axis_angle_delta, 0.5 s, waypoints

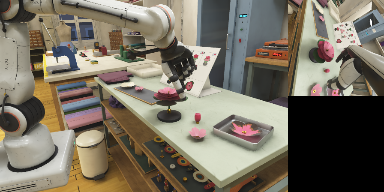R 647 -36 165, 34 -12 -93, 41 91 3, 56, tips 22 13 177, 22 119 178, 9 62 106, -14 57 94, -30 56 84. Base. Camera 364 -680 398, 19 92 -34, 97 -22 -6

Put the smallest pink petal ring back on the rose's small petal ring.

position: 1.6 -8.4 -7.3; rotation: -0.26 0.65 0.72 2.5; gripper: 4.8; thumb: 0.0 0.7 0.0; index: 0.0 -0.8 0.0; middle: -0.1 0.0 0.0; ring: 0.0 0.0 -0.1; little: 0.0 0.0 0.0
base: 0.0 0.0 0.0
